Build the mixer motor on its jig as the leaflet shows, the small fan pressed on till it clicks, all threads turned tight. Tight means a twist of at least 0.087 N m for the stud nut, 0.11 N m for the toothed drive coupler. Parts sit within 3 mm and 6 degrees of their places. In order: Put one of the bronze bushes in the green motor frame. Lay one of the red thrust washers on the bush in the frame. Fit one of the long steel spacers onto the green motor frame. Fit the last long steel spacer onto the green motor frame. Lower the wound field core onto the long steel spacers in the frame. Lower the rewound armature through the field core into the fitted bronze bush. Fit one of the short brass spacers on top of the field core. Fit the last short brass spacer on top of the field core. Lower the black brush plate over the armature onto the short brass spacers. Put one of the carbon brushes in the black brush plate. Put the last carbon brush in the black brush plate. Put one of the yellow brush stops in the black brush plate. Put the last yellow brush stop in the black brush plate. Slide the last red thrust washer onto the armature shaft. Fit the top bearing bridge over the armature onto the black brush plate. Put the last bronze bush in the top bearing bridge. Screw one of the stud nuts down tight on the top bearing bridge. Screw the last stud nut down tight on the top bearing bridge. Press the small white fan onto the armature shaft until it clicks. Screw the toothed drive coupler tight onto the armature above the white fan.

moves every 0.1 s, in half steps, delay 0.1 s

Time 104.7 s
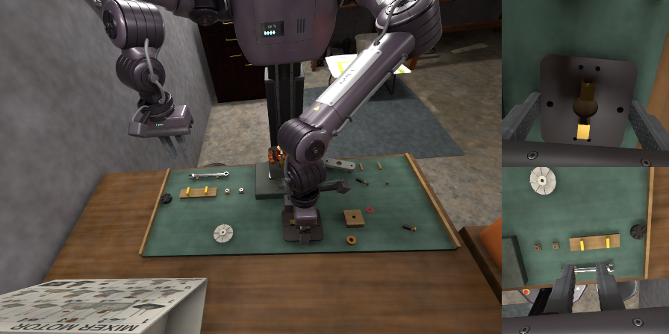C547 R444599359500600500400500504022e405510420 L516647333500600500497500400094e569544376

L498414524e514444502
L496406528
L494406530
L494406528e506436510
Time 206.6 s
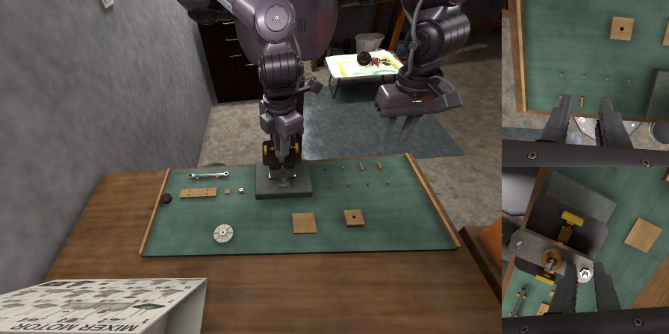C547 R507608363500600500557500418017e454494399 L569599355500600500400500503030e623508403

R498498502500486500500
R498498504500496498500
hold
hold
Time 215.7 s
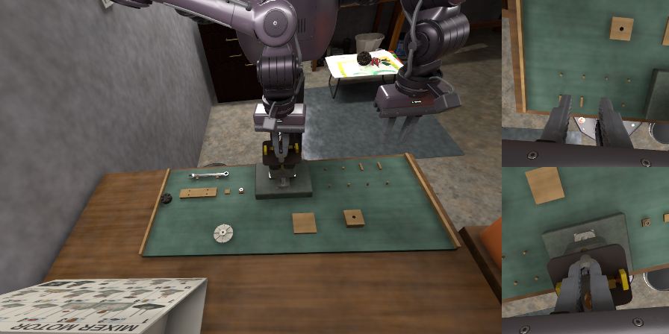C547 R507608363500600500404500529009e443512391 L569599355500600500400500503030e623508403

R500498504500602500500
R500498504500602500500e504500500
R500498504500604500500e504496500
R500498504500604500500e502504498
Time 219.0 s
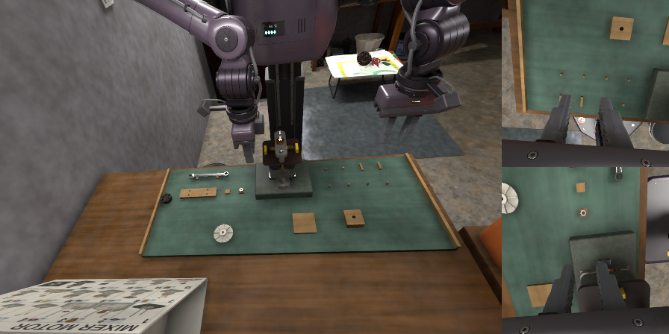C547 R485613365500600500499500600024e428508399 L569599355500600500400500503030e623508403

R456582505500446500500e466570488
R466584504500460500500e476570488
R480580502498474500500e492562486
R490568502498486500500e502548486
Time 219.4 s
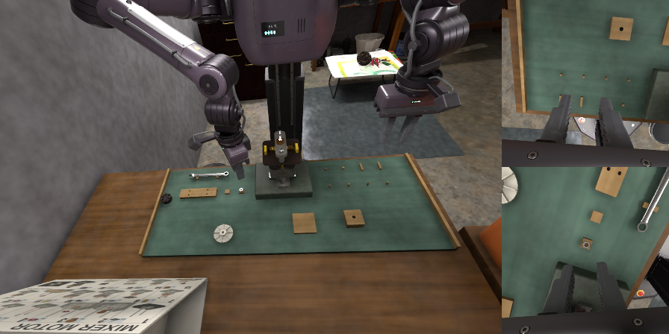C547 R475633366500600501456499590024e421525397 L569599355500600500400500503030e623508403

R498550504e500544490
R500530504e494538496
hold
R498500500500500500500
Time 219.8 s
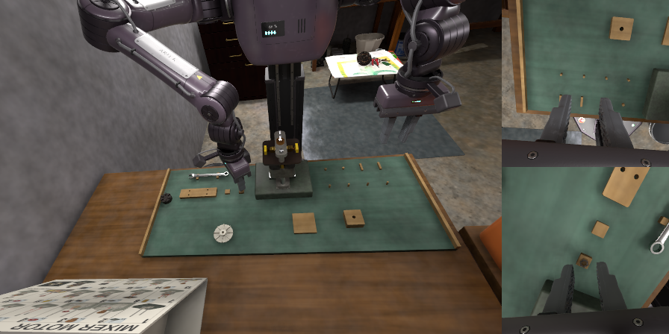C547 R474643366500600500453500588024e420532396 L569599355500600500400500503030e623508403

hold
hold
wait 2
R502498502
hold
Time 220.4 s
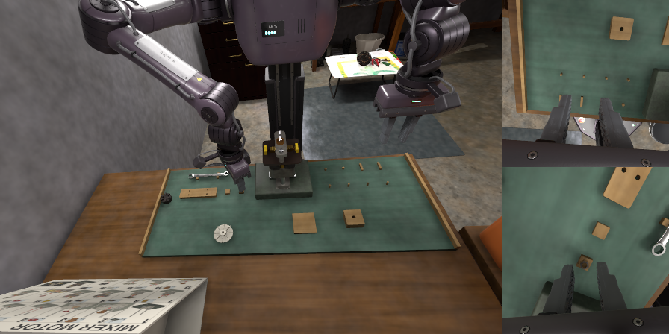C547 R474643366500600500453500588024e420532396 L569599355500600500400500503030e623508403

hold
hold
R500512502e498520498
R500524502500502498500e498536498
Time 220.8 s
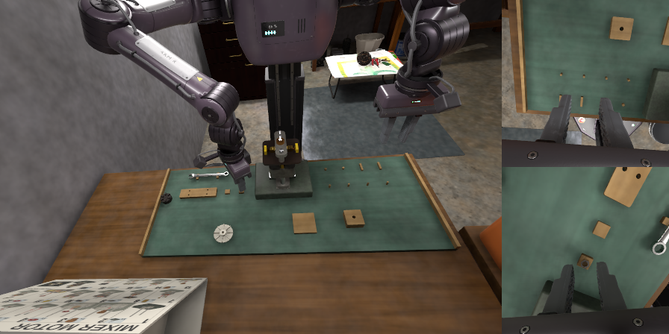C547 R475643366500600500453500588024e421532396 L569599355500600500400500503030e623508403

R500524502e500528498
R500518502498500500500e506520496
R500508502e506506496
Re502502498
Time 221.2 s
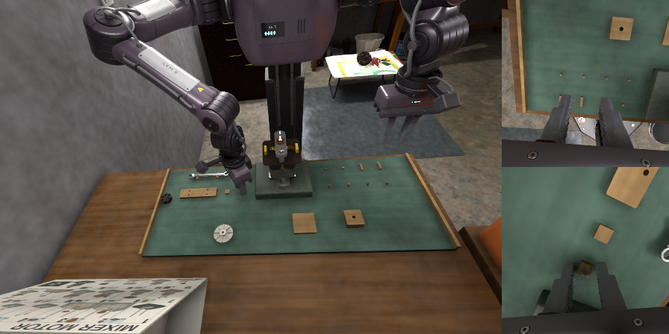C547 R475648366500600500453500588024e420538395 L569599355500600500400500503030e623508403

hold
R500500502500500500483
hold
hold
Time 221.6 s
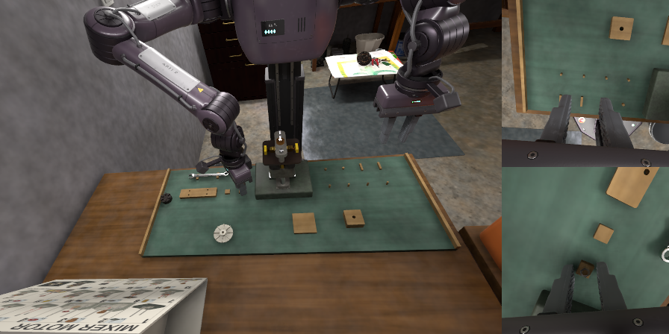C547 R475648366500600500453500588024e420538395 L569599355500600500400500503030e623507403

hold
hold
hold
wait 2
R500474502
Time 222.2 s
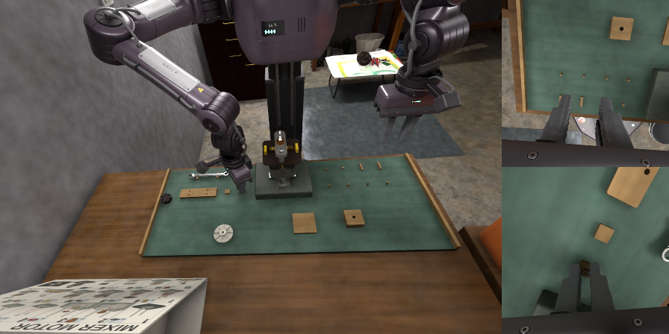C547 R475648366500600500453500588009e420538395 L569599355500600500400500503030e623507403

R500444504500494500500
R506420506500476500500
R514410510500458500500
R518414512500442500500e506446508
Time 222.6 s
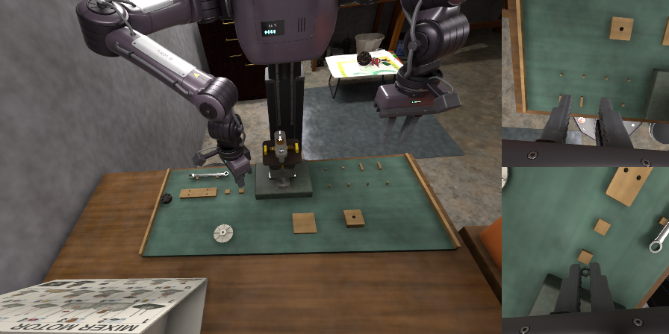C547 R475638366500600500446501584009e418532397 L569599355500600500400500503030e623507403

R522424512502430500500e512444506
R522438514502426500500
R522448514500428500500
R522454514500428500500
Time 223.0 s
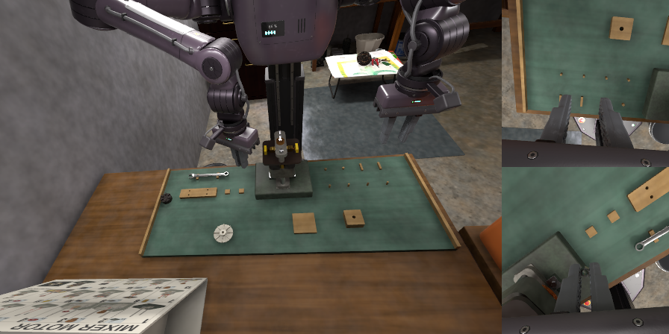C547 R481619369501600500409501541009e420519399 L569599355500600500400500503030e623508403

R522460514500428500500
R522464514500428500500e522466502
R522464514500426500500
R522464512500426500500
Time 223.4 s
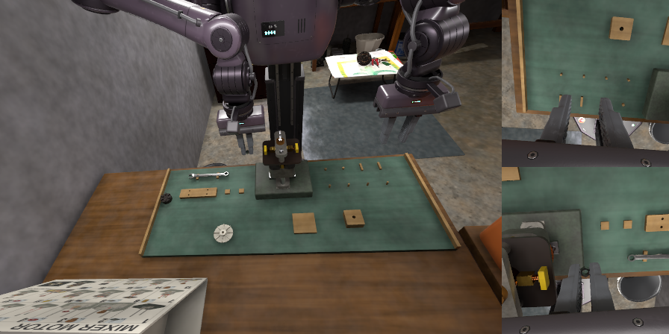C547 R485611371500600500400500493009e423513400 L569599355500600500400500503030e623508403

R522466512500426500500
R520468514500428500500
R520468516500428500500
R522466514500428500500e522468508
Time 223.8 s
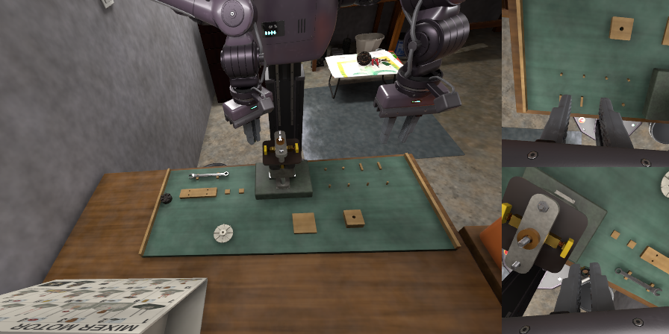C547 R491603374500600500425500434009e428505401 L569599355500600500400500503030e623508403

R522466512500426500500e524466508
R522472514502426500500e522472506
R522478514502428500500
R520486514500428500500
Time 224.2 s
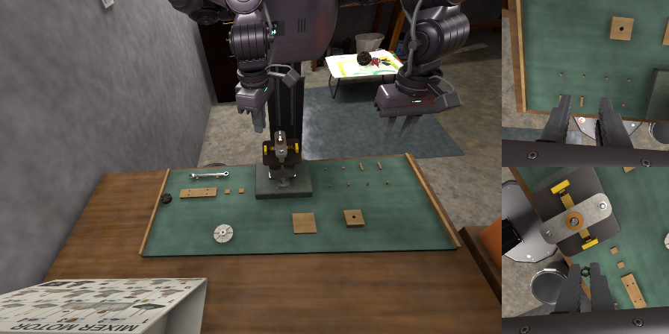C547 R496597376500600500466500406009e431500403 L569599355500600500400500503030e623508403

R520492514500426498500
R522500514500426498500
R522506514500426500500
R520510514500426500500e530488498
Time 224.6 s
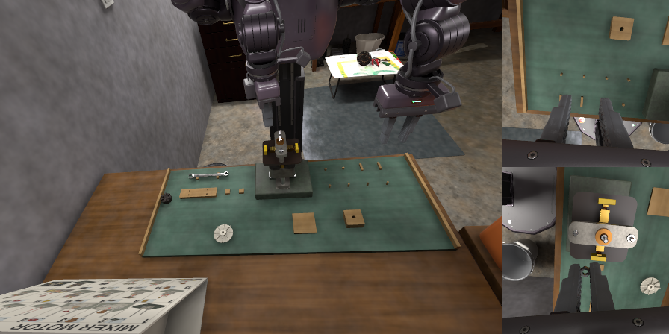C547 R501595378500600500522500402009e436496403 L569599355500600500400500503030e623508403

R520512514500428500500e530488500
R520512514500432500500e528492496
R518514512500438498500e524496494
R512518508500456498500
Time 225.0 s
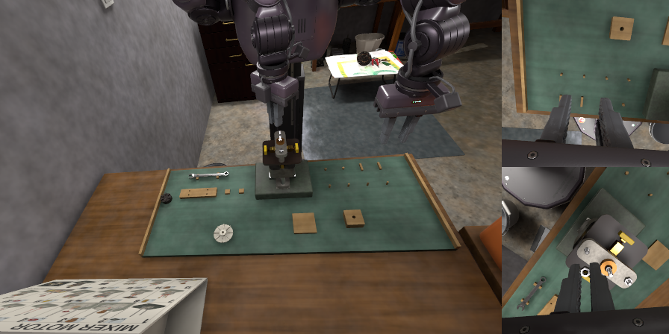C547 R507598381500600500575500433009e443493402 L569599355500600500400500503030e623508403

R504522506500476500500
R500516504500490500500
hold
hold
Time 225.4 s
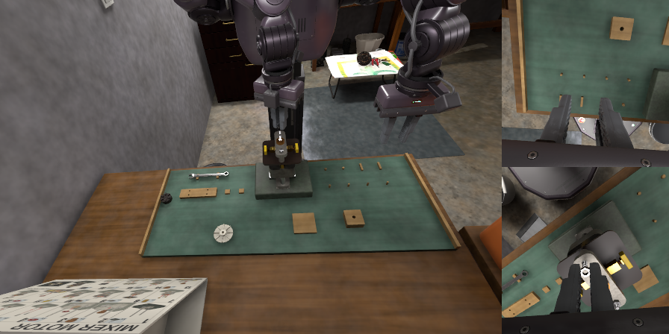C547 R508602382500600500585500447009e445494401 L569599355500600500400500503030e623508403

hold
R498498502
hold
hold
R496498502
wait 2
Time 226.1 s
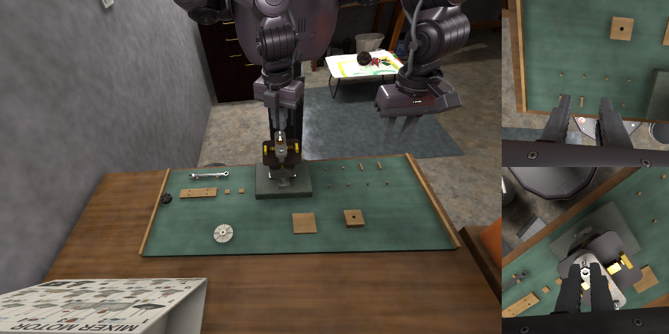C547 R508602382500600500585500447009e445494401 L569599355500600500400500503030e623508403

R498500502
hold
R498508502
R498516502
R500518502
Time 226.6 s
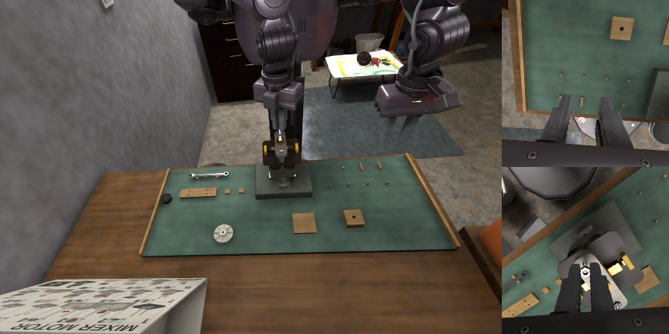C547 R508604382500600500585500447009e445495400 L569599355500600500400500503030e623508403

R500516502
R498510504
hold
hold
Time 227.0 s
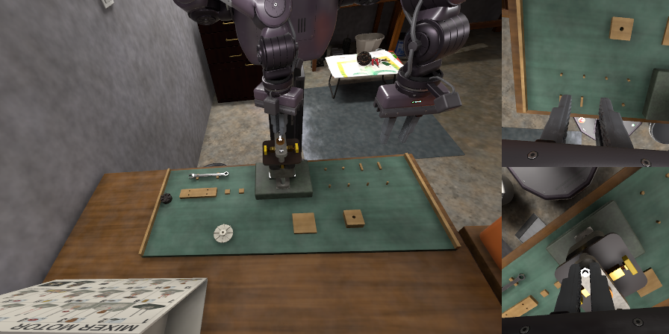C547 R508606382500600500585500447009e446496399 L569599355500600500400500503030e623508403

R498500502500542500500
R498500502500584500500
R498500502500598500500
R500500502500600500500
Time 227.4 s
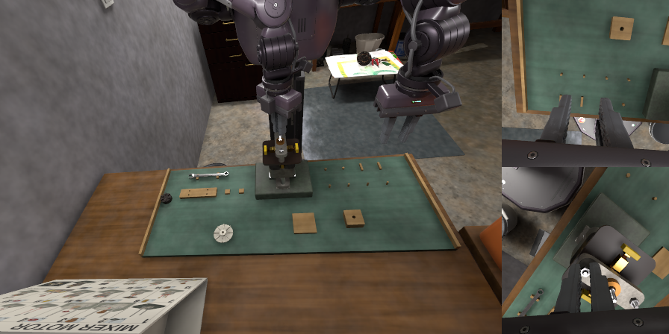C547 R508606382500600500548500412009e444500397 L569599355500600500400500503030e623508403

R500500502498598500500e492520490
R500500502498598500500
R500500502500600500500
R500500502500600498500e490520490
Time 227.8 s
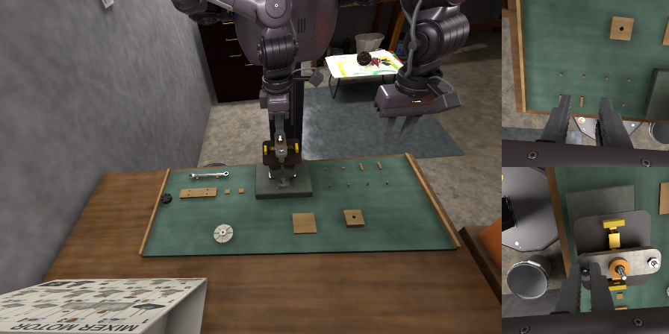C547 R508607382499600500474500404009e442505395 L569599355500600500400500503030e623508403

R500500502498598498500
R500500502498598500500
R500500502500600500500
R500500502500600500500
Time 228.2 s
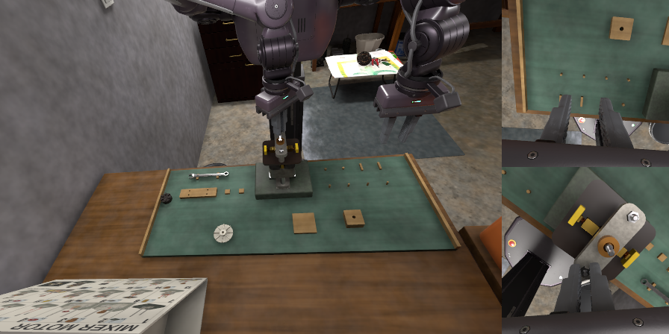C547 R508607382500600500414500449009e440509393 L569599355500600500400500503030e623508403

R498500502500598500500e494516494
R498500502498598500500e498508498
R498500502498598500500e502496502
R498500502500598500500
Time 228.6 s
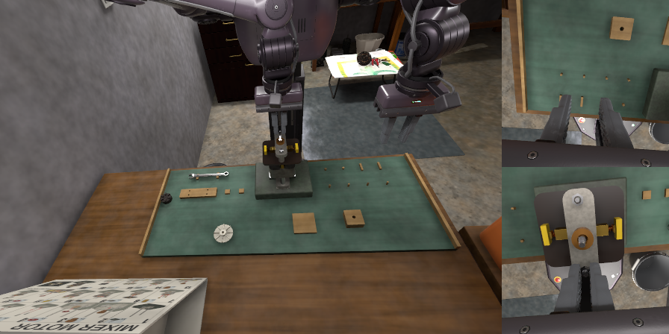C547 R508607382500600500401500514009e439512392 L569599355500600500400500503030e623508403

R498500502500600500500e500508496
R498500502500600500500e504492502
R498500502500598500500
R498500502498598500500e498510496
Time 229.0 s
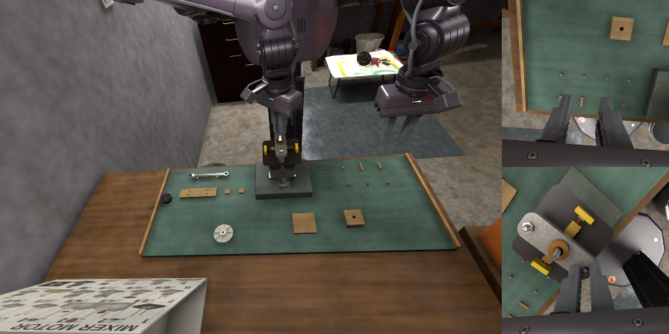C547 R508607382500600500446500584009e439511392 L569599355500600500400500503030e623508403

R498500502500600500500e504494502
R498498502500600500500
R498498502500598500500e500510496
R498498502500598500500e504494502
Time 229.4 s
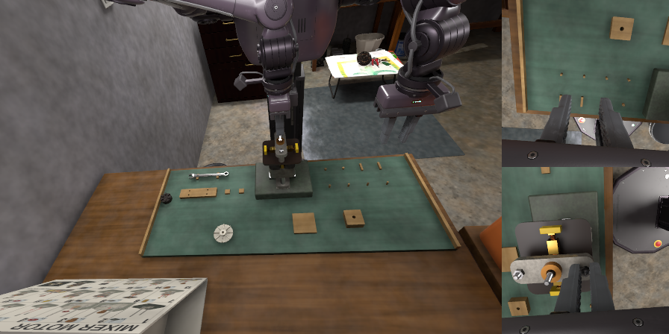C547 R508607382500600500520500598009e439512392 L569599355500600500400500503030e623508403

R498498502500598500500e504492502
R498498502500598500500
R498498502500600500500
R498498502500594500508e496518494
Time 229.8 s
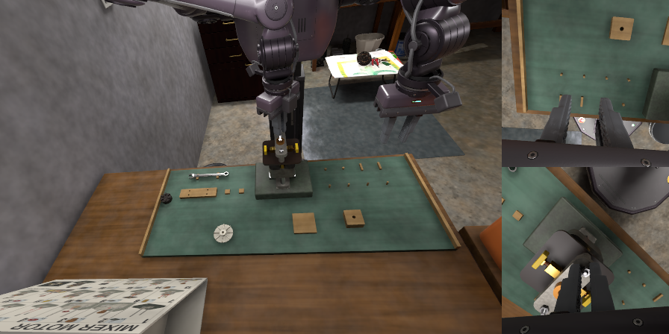C547 R508607381500600500582500557009e439513392 L569599355500600500400500503030e623508403

R498498502500566500500
R498498504500536500500
R498498504500516500500
R498500502
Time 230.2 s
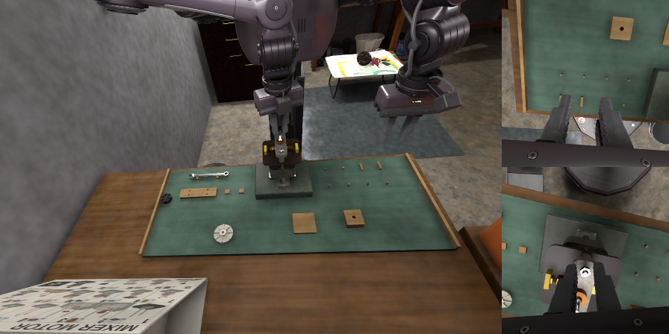C547 R508606382500600500596500526017e438515391 L569599355500600500400500503030e623508403

hold
hold
hold
hold
R498500502500456500500
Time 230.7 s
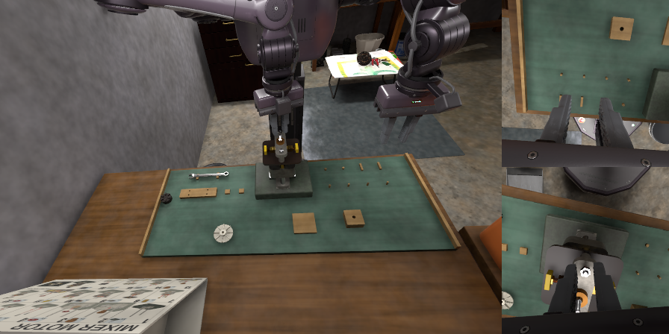C547 R508607382500600500597500526017e438515391 L569599355500600500400500503030e623508403

R498500502500412500500e506480506
R498498502500398500500
R500498504500398500500
R500500504500398498500e506482506
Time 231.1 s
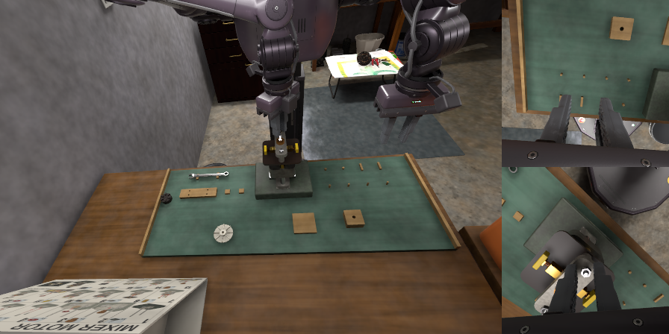C547 R508607382500600500555500584017e440511392 L569599355500600500400500503030e623508403

R498500502500398498500
R498498502500398500500
R498500502500398500500e510478508
R498498502500398500500
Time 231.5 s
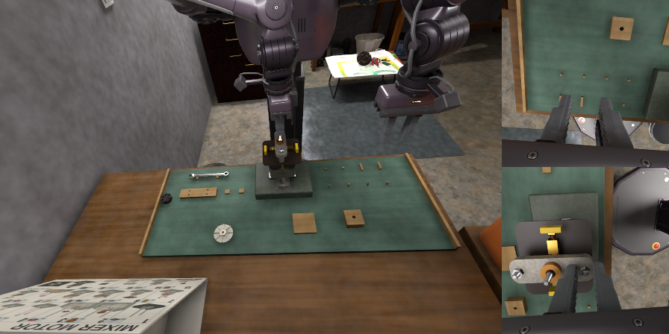C547 R508607382500600500479500598017e441506394 L569599355500600500400500503030e623508403

R498498502500398500500
R498500502500398500500e510480510
R498500502500398498500
R498500502500398498500
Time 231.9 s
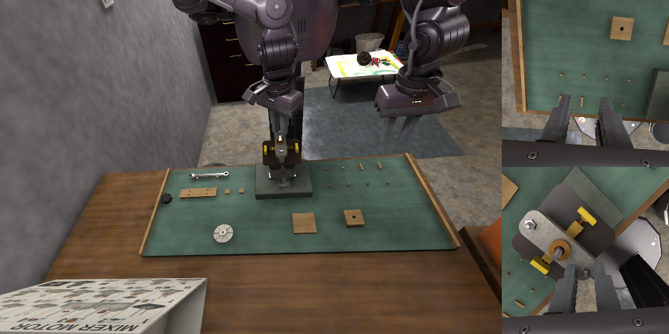C547 R508607382500600500421499561017e443503396 L569599355500600500400500503030e623508403

R498498502500398500500e514478510
R498498502500398500500
R498500502500398500500e514478512
R498500502500398500500
